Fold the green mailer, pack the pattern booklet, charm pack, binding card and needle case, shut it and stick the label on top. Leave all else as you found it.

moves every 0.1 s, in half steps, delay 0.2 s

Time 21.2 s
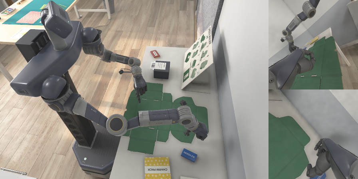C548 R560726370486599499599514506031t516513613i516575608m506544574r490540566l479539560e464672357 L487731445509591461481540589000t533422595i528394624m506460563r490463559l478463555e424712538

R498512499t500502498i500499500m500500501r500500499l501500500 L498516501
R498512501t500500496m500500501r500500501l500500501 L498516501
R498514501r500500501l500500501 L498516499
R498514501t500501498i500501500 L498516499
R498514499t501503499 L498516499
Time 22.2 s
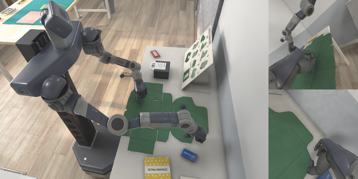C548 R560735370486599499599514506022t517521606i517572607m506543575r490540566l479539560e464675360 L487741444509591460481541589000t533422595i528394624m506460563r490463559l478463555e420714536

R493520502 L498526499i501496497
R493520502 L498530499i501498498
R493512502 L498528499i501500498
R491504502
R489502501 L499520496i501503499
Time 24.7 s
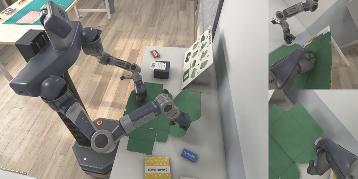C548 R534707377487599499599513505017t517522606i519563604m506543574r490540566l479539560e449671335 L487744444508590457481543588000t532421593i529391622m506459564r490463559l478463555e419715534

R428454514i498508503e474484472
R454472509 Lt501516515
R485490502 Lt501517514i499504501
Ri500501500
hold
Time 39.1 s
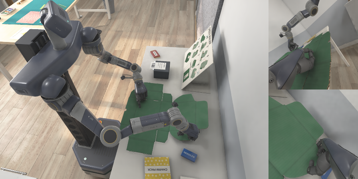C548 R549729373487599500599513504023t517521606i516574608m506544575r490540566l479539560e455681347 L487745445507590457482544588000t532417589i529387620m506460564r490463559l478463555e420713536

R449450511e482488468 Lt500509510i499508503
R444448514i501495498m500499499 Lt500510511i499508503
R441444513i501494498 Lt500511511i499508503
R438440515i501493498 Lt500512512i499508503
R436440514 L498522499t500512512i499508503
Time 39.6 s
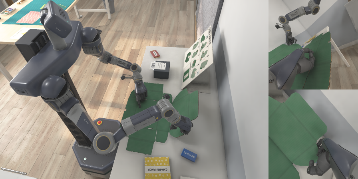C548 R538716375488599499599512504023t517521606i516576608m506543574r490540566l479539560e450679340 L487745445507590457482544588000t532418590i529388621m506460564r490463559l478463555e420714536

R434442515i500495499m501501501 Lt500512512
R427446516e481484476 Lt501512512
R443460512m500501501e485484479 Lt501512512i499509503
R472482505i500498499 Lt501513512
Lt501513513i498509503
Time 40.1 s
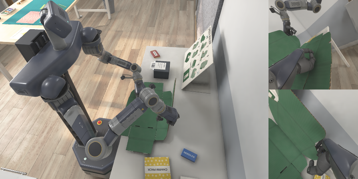C548 R518699379487599499599513504021t517521606i517571607m507544574r490540566l479539560e444676332 L487744444507590456482544588000t532420592i529389621m506460564r490463559l478463555e420714536

Ri500499499
Lt501513513
R482502506 Lt501514513
R451510514i500499500
R427514518500494500500i500499500
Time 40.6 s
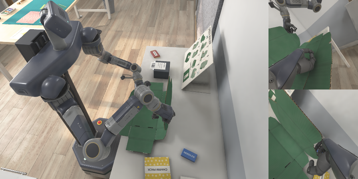C548 R517698380487599499599513504021t517521606i517571607m506544575r490540566l479539560e444676331 L487744444507590456482544588000t532421593i529390621m506460564r490463559l478463555e421714536

R419508518500482500500 Lt501514513
R422506512500470500500e454520477 Lt501515513i498508502
R430510508499460502500i500501500
R441516505499456502500 Lt502515513
R451520506501458502500
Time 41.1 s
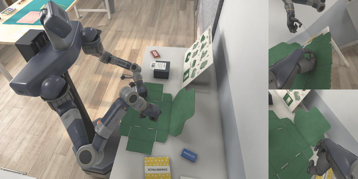C548 R498700384488599498598513517021t517521606i517571607m506544575r490540566l479539560e434682327 L487744444507590457482544588000t532421594i529391622m506460564r490463559l478463555e421714536

R457520505502460501500
R462520502500462500500 Lt502516513
R473516501500472500500 Li498506502
R487506503
R498500501 Lt502515513
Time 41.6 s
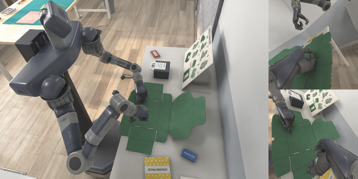C548 R485706384489599493584513553022t517521606i517572607m506544575r490540566l479539560e423689325 L487744444507590457482543588000t533421594i529391621m506460564r490463559l478463555e421713536

Li499506502
Lt502515513i499505502
hold
Lt502515512
R502502501
R504502501 Lt502514512i498505502
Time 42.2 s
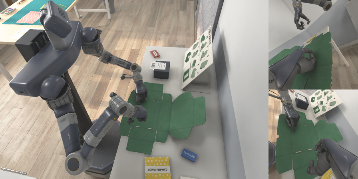C548 R483707385490599492581513557022t517521606i517572607m506544575r490540566l479539560e421690325 L487744444507590457482543588000t533421593i529391622m506460564r490463559l478463555e421713536

hold
R499500502 Lt501513512i498505502
hold
R504500499
R539500488500512500500e517486498 L498518501
R577500475501524498500e532480502 L498508501i499505501
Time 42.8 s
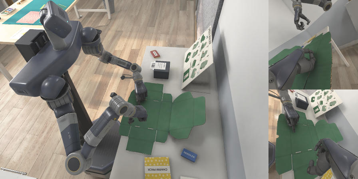C548 R484707385489599492581513557022t517521606i517572607m506544575r490540566l479539560e422690325 L487744444507590457482543588000t532421592i529391622m506460564r490463559l478463555e421713536

R595502469501528498500e541482511 L499498502i499504501
R597500470501530496500e541486515 L499492502t502511510
R594502473501530496500e543482516 L499490502504498499500t502510509
R593504477501528496500e547480519 L502488501504496499500t501505505i501497499
R594510482501524498500e551480526 L505488497506490500500t500501502i501496499
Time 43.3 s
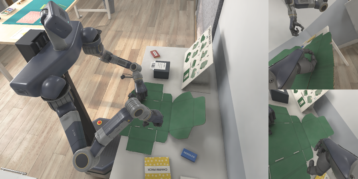C548 R509708377489599496593512535022t517521606i517572607m506544575r490540566l479539560e433685327 L487742444507591460482541590000t534431601i527395623m506460564r490463559l478463555e423713537

R593514485498520499500e553480533 L508490492508486502500t499496497i501496499
R590516489498518499500e554480537 L509494490510484503500t499492493
R590516489500518500500e555478542 L509496490512482503500t499491492
R591518491500518500500e556476548 L509494490512480503500t499493494
R589518491498518499500 L510494492512480503500
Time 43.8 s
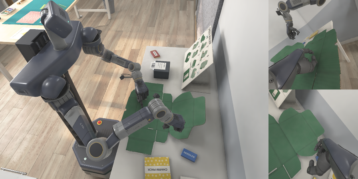C548 R535711373487599499598513516022t517521606i517572607m506544575r490540566l479539560e448679337 L490740442509595469469532589000t533426598i529390622m506460564r490463559l478463555e426712537

R577522491498516499500 L508500494510484503500
R560526493500512500500 L506506493506488502500t500499499
R534536497 L503516497504494501500
R513542499499502498500 L499522498502498501500
R496540501 L496522499
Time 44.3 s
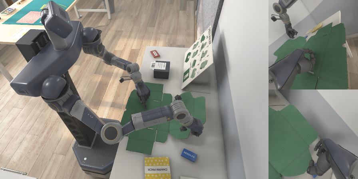C548 R553717371486599500599514504022t517521606i517572607m506544575r490540566l479539560e459674349 L492741441510597477457525587000t533422595i529390622m506460564r490463559l478463555e428715533

R487532501 L498522501
R479524503 L498520499
R474516505 Li500505502
R474498505508500500500e481510476
R476478504514500502500m500499500 Li500507503
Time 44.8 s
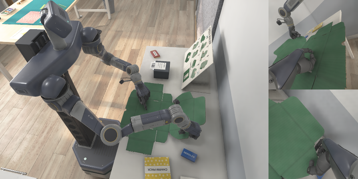C548 R550727372487599499599513504022t517521606i517572607m506544575r490540566l479539560e456680348 L492743441512596475457528586000t533422595i529385619m506460564r490463559l478463555e426716533

R478466505516500502500 Li500508503
R482466506518500501500 Li500509503
R489478503513500499500 Li500509503
R496492501
Li500511504
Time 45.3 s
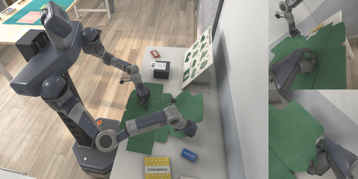C548 R545720374487598513599513505021t517521606i517573608m506543574r490540566l479539560e453681343 L492743440512596475456528586000t533422595i529386619m506460564r490463559l478463555e426716533

Li500512505
Rt500503500
Rt500505500 Li500510504
R498498499 Li500512504
Li500513505
R498498501
Li500514505
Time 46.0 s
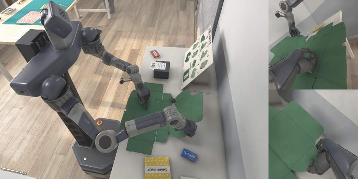C548 R545719374487598513599513505017t517525606i517573608m506543574r490540566l479539560e453681343 L492743440512596474456528585000t533422595i529387620m506460564r490463559l478463555e426716533

R498498499t500497500i500499500
Rt500501499i500495499m500500498r500500498l500500499
R498498499t500506498i501491497m500500497r500500497l501500497
Rt501510497i502489496m500500497r500500497 L497518503i499515505
R496498499m500500497r500500497l501501497
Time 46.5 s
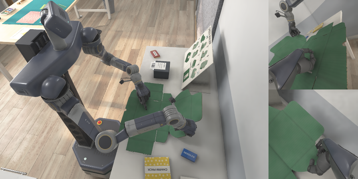C548 R545719374487598513599513505014t517527605i517569607m506543572r490540565l479539558e453681343 L492742440512596474456529585000t533422595i529388621m506460564r490463559l478463555e426716533

Rt501507498i501492498m500500497r500500497l501500498
Rt501505499m500500497r500500497l500500498
R498500499t501505499i501494499m500500497r500500497l500500498
Rt501505499i501494499m500500497r500501497l500500498 Li499515504
Rt500503500m500500497l500501498
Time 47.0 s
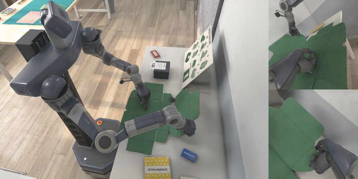C548 R545718374487598513599513505000t518538603i519560604m506543567r490540560l479540554e452681343 L493742440512596474456529585000t533422595i529388621m506460564r490463559l478463555e426716533

Rt500504499i501494498m500501498r500501498l500501498 Li499516504
Rt500505499i501493498m500501498 Li499517505
Rm500501499r500501498l500501499
Rt500506498i501493497m500501499l500501499 Li499517505
R498500499i501492497r499501499
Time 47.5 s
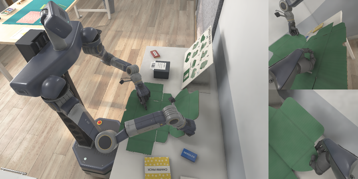C548 R545718374486598513599513505000t518539604i519558606m506544563r490541557l478541552e452681343 L493742440512596474456529585000t533422595i529389621m506460564r490463559l478463555e426716533

Rt501507497r499502499 Li499518505
Rt501508496i502491495
Ri502491495 Li498518505
Rt502513493i503486492 Li498519505
Rt503519488i504482488 L497522503
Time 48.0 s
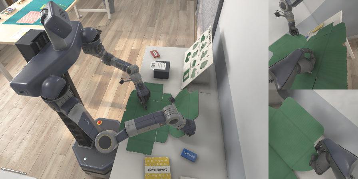C548 R545718374486598513599513505000t518539604i519558606m506545563r490543556l478542551e452681343 L493742440512596474456529585000t533422595i529389621m506460564r490463559l478463555e426716533

Ri504482488 L497526503
R500500500i504482488 L495530505
R494492500501500498500 L497530505i499519505
R478474505502500494500i504482488 Li499520506
R463460509502500492500t503519488 L497528503
